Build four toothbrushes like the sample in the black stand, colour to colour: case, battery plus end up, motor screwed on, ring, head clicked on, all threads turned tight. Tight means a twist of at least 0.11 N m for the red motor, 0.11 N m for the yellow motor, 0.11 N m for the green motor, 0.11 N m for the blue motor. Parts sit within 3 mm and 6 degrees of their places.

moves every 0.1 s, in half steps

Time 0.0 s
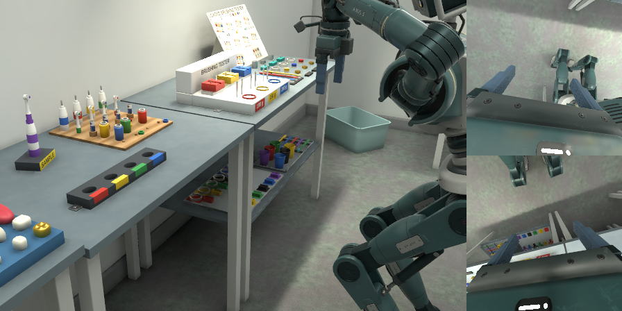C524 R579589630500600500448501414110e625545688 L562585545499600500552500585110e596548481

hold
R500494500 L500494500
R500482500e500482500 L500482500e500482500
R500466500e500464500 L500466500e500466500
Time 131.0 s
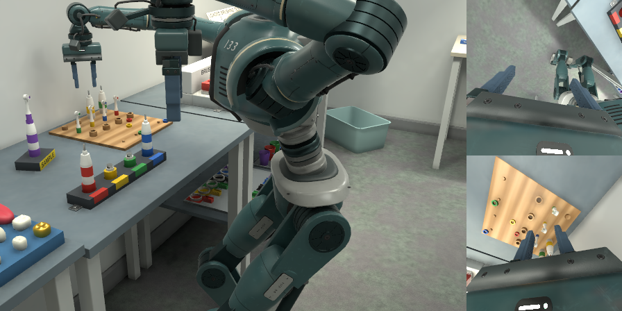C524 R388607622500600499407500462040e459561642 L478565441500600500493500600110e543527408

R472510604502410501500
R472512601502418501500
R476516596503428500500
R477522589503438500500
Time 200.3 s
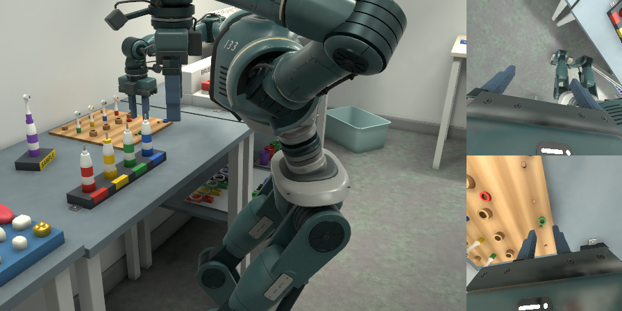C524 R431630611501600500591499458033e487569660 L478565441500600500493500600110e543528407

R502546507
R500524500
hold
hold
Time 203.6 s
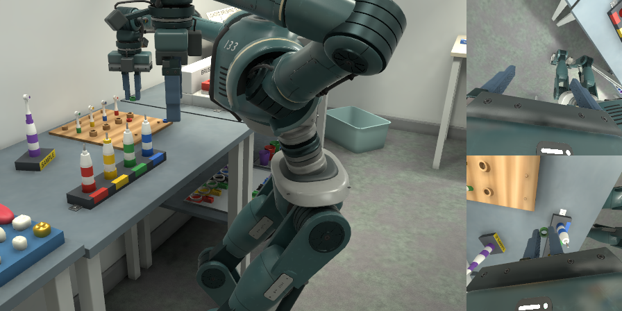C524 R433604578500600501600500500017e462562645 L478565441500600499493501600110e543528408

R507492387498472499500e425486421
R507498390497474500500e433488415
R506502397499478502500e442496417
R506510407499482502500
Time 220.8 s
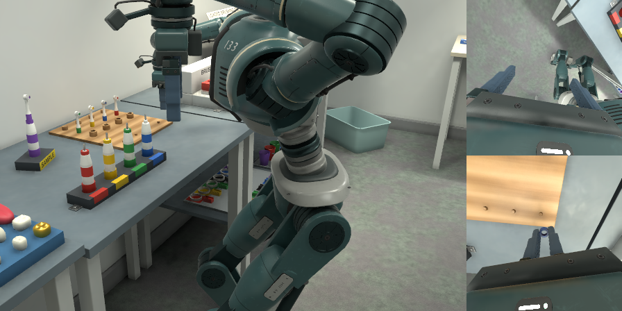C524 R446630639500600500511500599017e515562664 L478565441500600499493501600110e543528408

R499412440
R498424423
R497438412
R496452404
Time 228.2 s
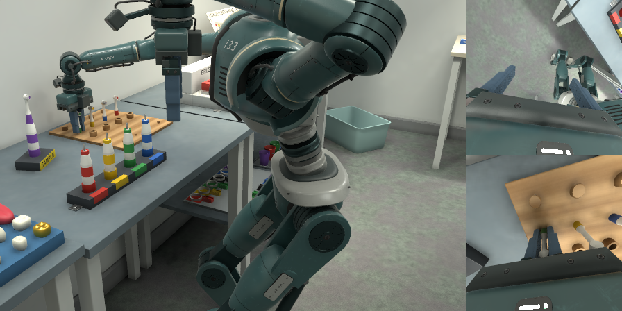C524 R380642615501600500542499591014e452577633 L478565441500600499493500600110e543528407

hold
hold
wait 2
R500476500
R501450498
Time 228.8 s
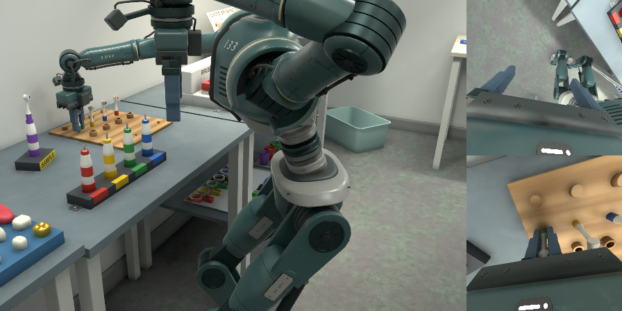C524 R380639615500600500542500591013e452577633 L478565441500600499493501600110e543528407

R506422492
R514406483
R524404470
R537412455500500500500
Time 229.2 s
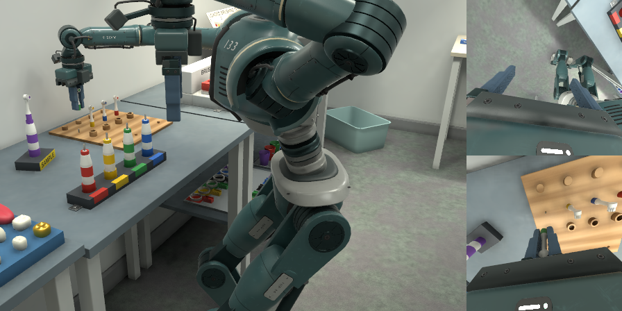C524 R383622611500600500542500591013e453569636 L478565441500600499493501600110e543528407

R547426443
R554438433
R558450426498502499500
R561460421e500484503
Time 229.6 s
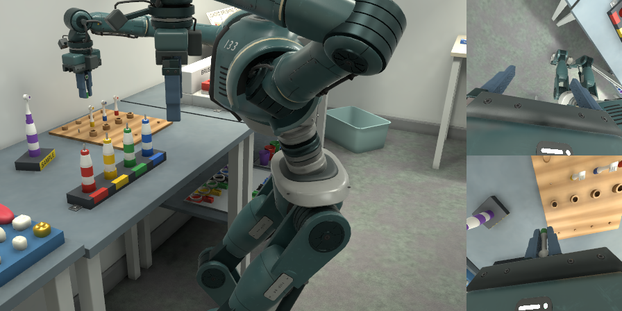C524 R396607595500600501543500590013e455565639 L478565441500600499493501600110e543528407

R564470418e498484496
R565478416
R566486415
R566490415
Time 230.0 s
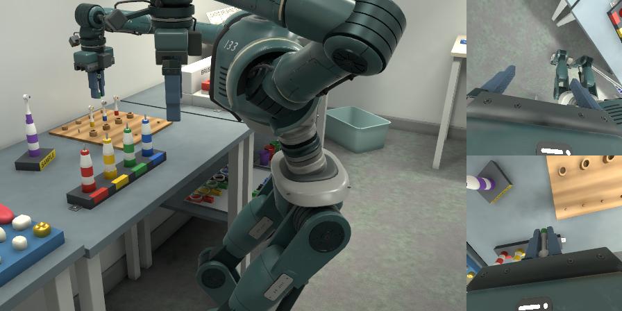C524 R410603577500600501543500590013e454563637 L478565441500600499493501600110e543528407

R566494415
R566496415500500500500
R566498415
R565500416
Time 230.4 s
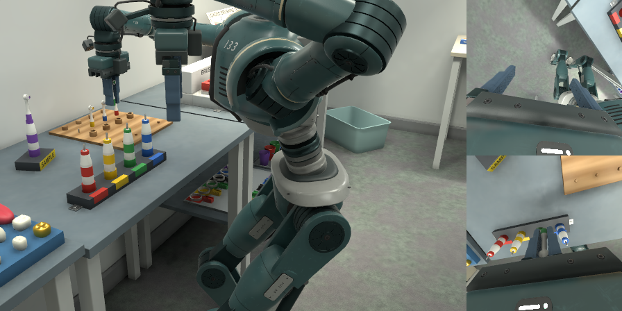C524 R423602561499600501543499590013e448562630 L478565441500600499493501600110e543528407

R563504420
R555510429
R534520455
R515526481
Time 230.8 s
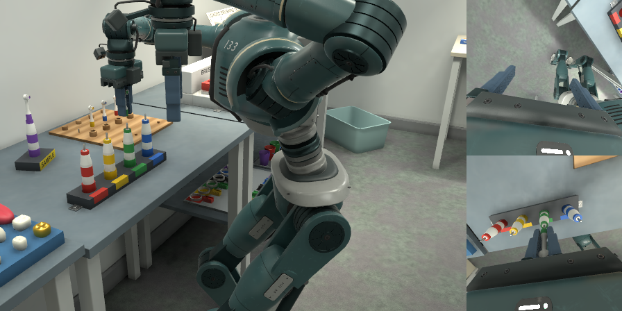C524 R434605547500600501543499590013e443562620 L478565441500600499493501600110e543528407

R504518495
hold
hold
hold
R500506500
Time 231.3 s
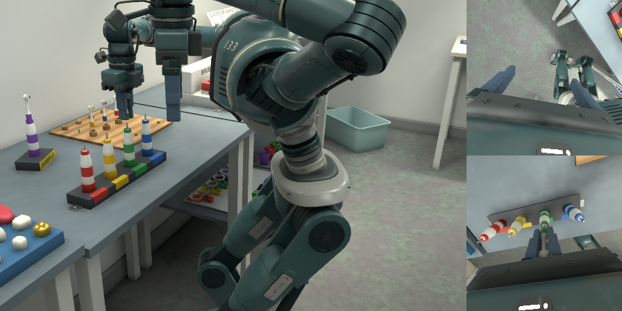C524 R434606546500600501543500590013e442564619 L478565441500600499493500600110e543528407

R502514501
R502516501
R500514500
hold
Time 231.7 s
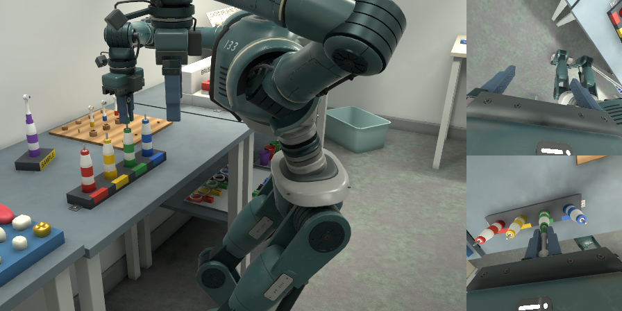C524 R434609546500600501543500590013e443565620 L478565441500600499493500600110e543528407

R500502500
hold
hold
R500510500500502500500
R500520500
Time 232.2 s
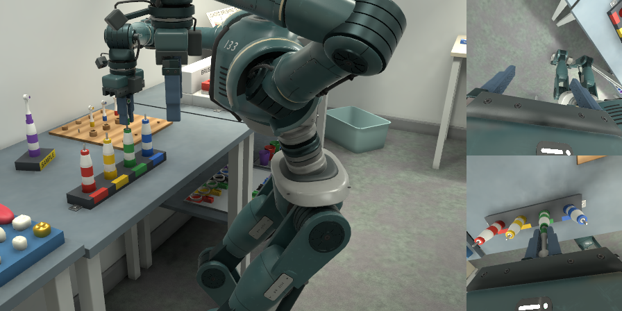C524 R434610546500600501544500590013e443566620 L478565441500600499493500600110e543528407

R500524500
R500524500
R500526500
R500530500
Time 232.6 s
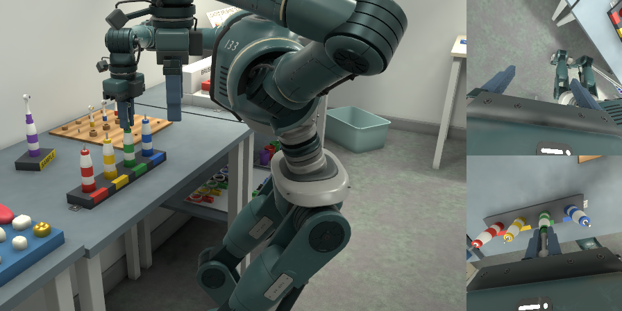C524 R434613546499600500544500590013e443567620 L478565441500600499493501600110e543528407

R500528500
R500532500
hold
hold
R500522500
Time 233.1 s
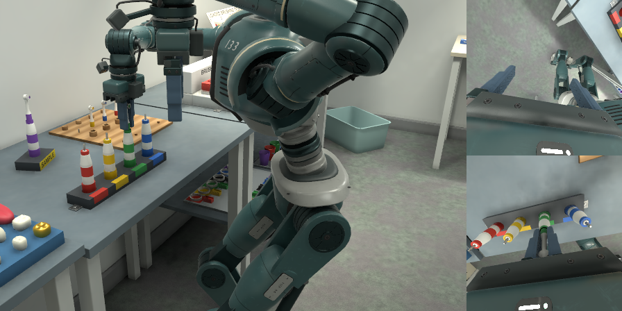C524 R434613546499600500544500590013e443567620 L478565441499600499493500600110e543528407

R500512500
R500506500
R500498500e500490503
R500494500
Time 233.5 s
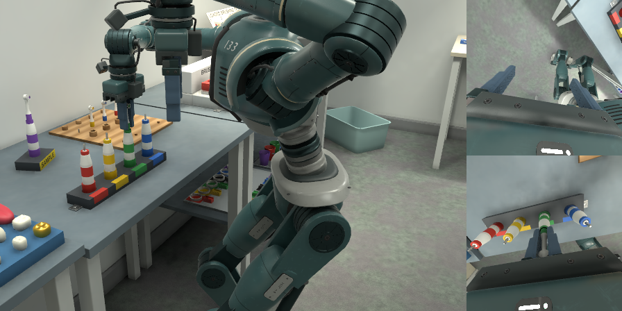C524 R434613546500600501544500590013e443567620 L478565441500600499493500600110e543528407

R500492500
hold
hold
hold
R500504500
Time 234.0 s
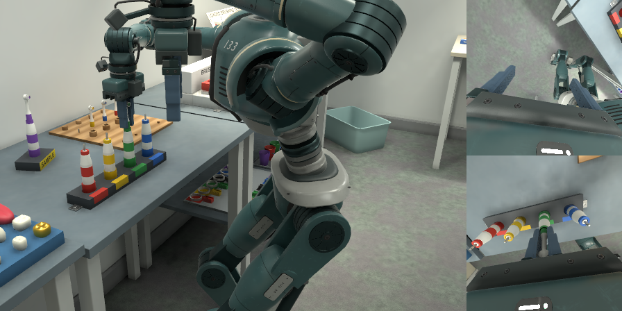C524 R434612546500600501544500590013e443566620 L478565441500600499493501600110e543528407

R500506500
R500506500
R500502500500500500510
hold
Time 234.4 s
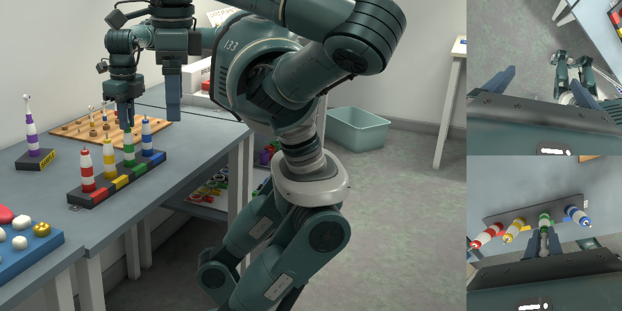C524 R434613546500600501544499590020e443566620 L478565441500600499493501600110e543528407

hold
hold
R500496500
R500476500
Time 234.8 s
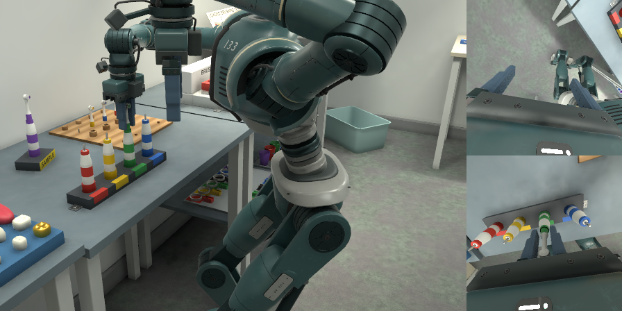C524 R434613546500600501544499590023e443566620 L478565441500600499493501600110e543528407

R500450500
R500426500
R499416504e503446500
R487434526e515444520
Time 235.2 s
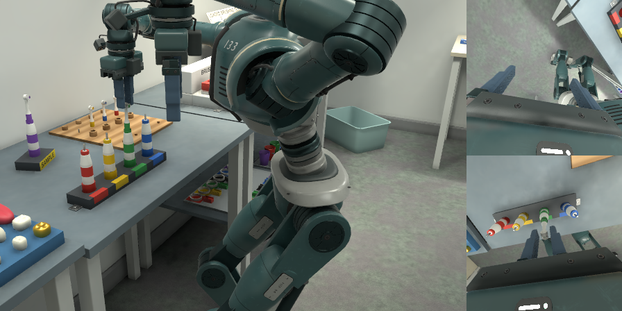C524 R434596547500600501544500590023e443558619 L478565441500600500493500600110e543528407

R472462550e524468540
R457484576
R447494591
R443500598500498500500
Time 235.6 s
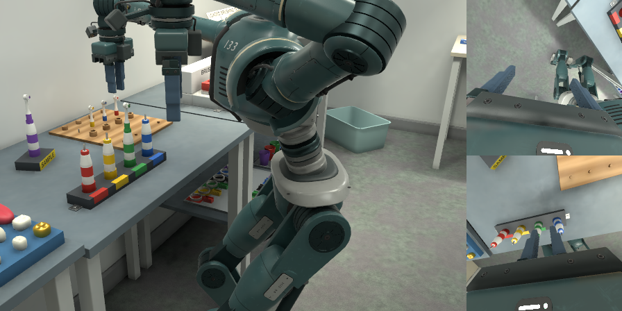C524 R424593564500600500544500590023e449555630 L478565441500600500493500600110e543528407

R444502601500498500505
R445504600
R443506598
R443508598
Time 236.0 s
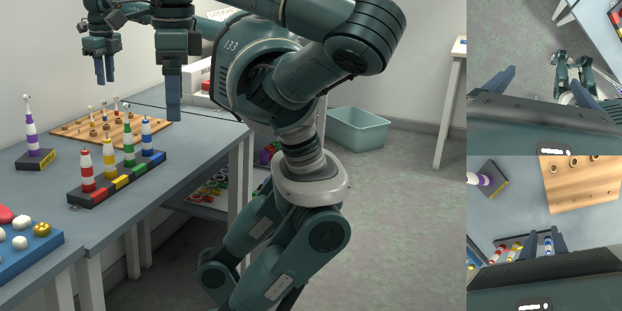C524 R412594585500600500543500590028e457558640 L478565441500600500493500600110e543528407

R443510598
R445516597
R443522596
R444528594
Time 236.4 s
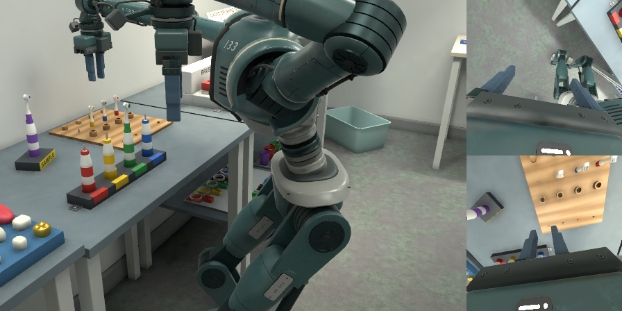C524 R400598606500600500543500590028e462560645 L478565441500600500493500600110e543528407

R446536592
R449548588e502508501
R453560580
R462576562
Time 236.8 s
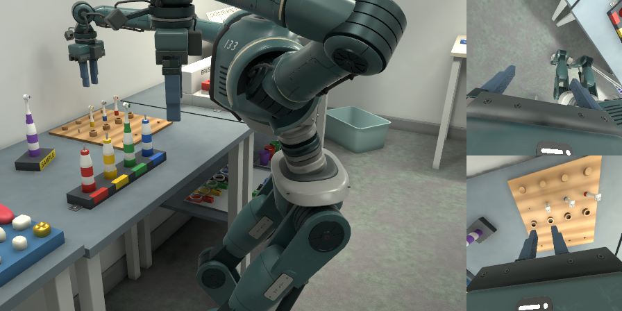C524 R391607623501600500543500590028e462562645 L478565441500600499493500600110e543528407

R473588543502498501500
R485574521
R494552508
R498526499
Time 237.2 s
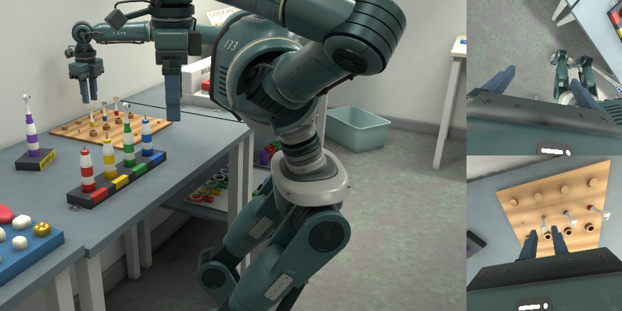C524 R388623629500600500542500591028e461568644 L478565441500600500493500600110e543528407

hold
R498500499
hold
R500504500
R501524498
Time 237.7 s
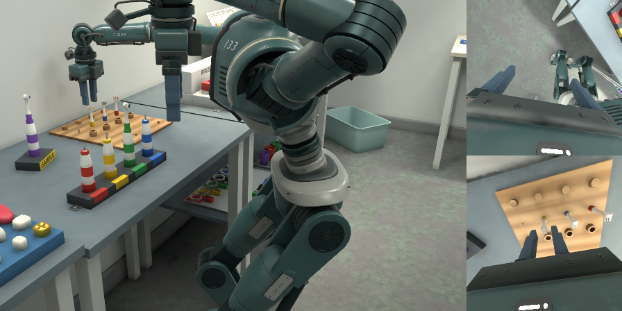C524 R387623629500600500542500591028e461568644 L478565441500600499493500600110e543528407

R500548500
R500570500
R500578500
R500564500
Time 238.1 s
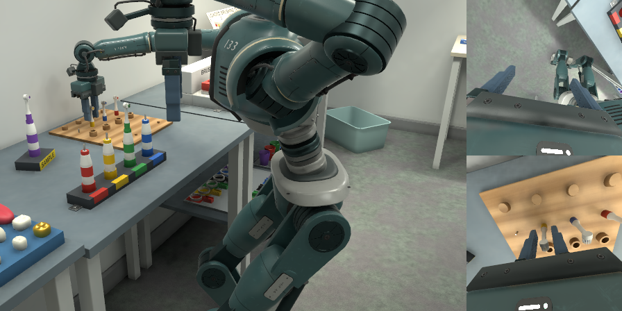C524 R387638629500600500542500591028e460573643 L478565441500600499493500600110e543528407

R500542500
R500520500
hold
hold
R500498500500500500472
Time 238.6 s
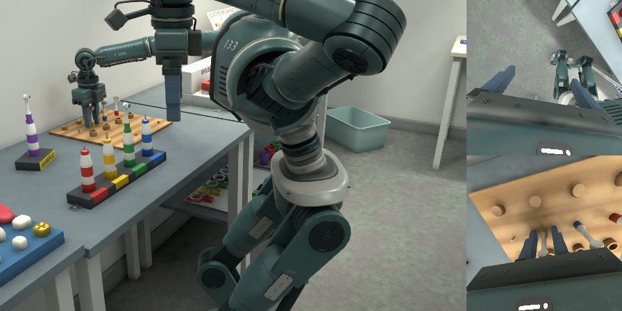C524 R387642629500600500542500591028e460575642 L478565441500600499493500600110e543528407

hold
hold
hold
hold
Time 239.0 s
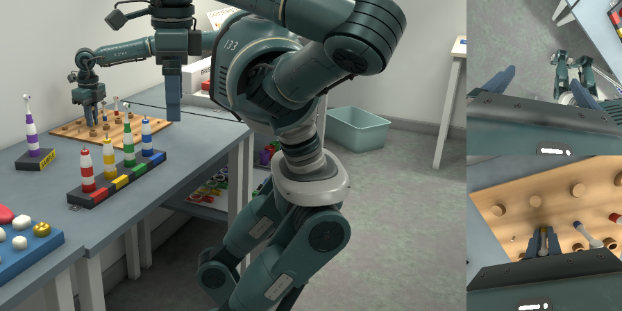C524 R387642629500600500542500591013e460575642 L478565441500600499493500600110e543528407

hold
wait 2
R500474500
R500446497
R506418487
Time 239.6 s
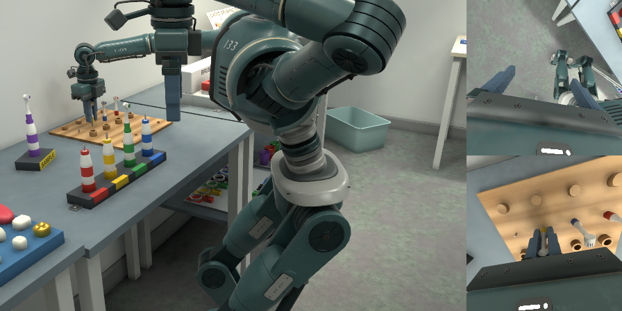C524 R387637629500600500542500591013e460573643 L478565441500600499493501600110e543528407

R511404473
R519404454
R526414433
R530430419e496472499
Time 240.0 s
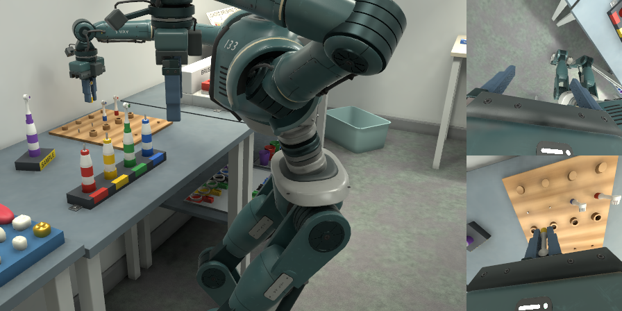C524 R390619621500600500542500591013e462567645 L478565441500600499493501600110e543528407

R533444408e489476491
R537456404e487482487
R538464399498502499500
R539472398
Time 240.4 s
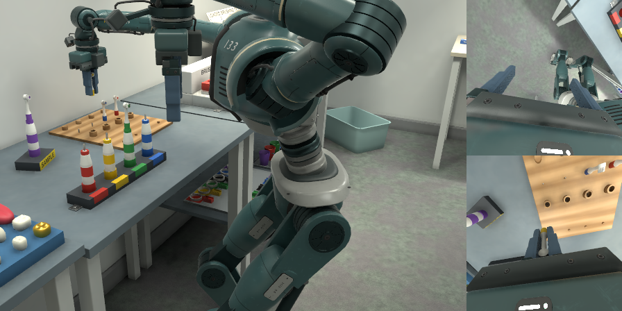C524 R399607599500600501543500590013e459562642 L478565441500600499493501600110e543528407

R540478393
R542484395
R542486395
R540490393
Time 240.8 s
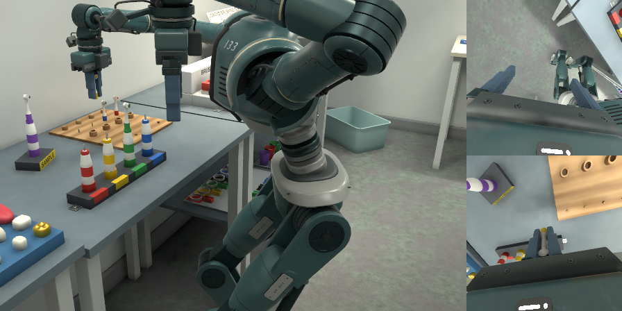C524 R408603576500600500543500590013e452561635 L478565441500600499493501600110e543528407

R540494393
R540496393
R540498393
R540500393e465488425
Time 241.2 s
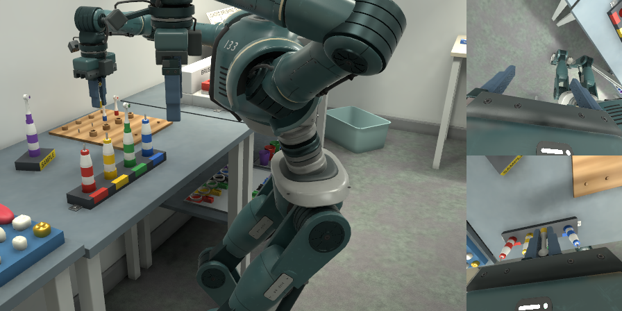C524 R416602553500600501543499590013e444560621 L478565441500600499493501600110e543528407

R540502396
R539504401
R535510410500502500500
R522518441
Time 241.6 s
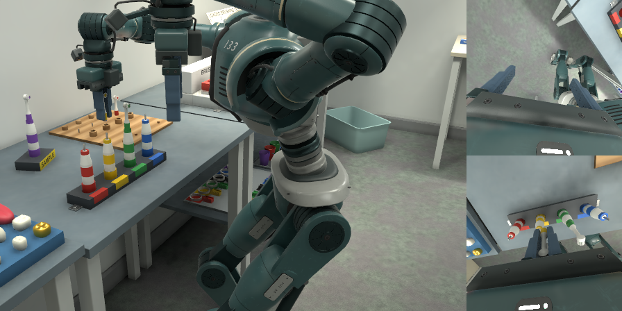C524 R424603532500600501544499590013e438558604 L478565441500600499493501600110e543528407

R510524472
R502518491
hold
hold
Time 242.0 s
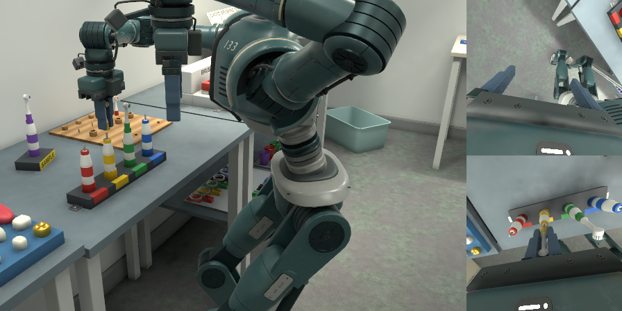C524 R425606528500600501544499590013e437560601 L478565441500600499493501600110e543528407

hold
R500506503
R500514503
R502516501
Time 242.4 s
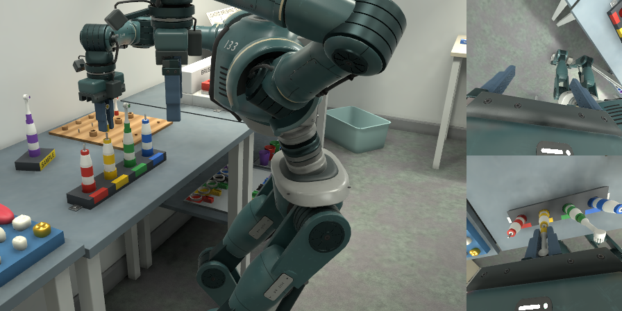C524 R426608528500600501544499590013e437561602 L478565441500600499493500600110e543528407

R500514500
hold
hold
hold
R500510500
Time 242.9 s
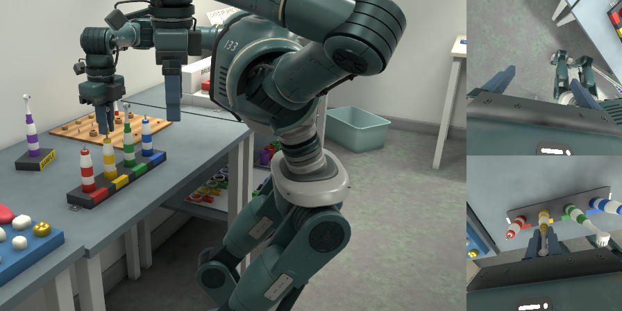C524 R426609528500600501544499590013e437562602 L478565441500600499493500600110e543528407

R500520500
R500524500
R500528500500500500500
R500526500
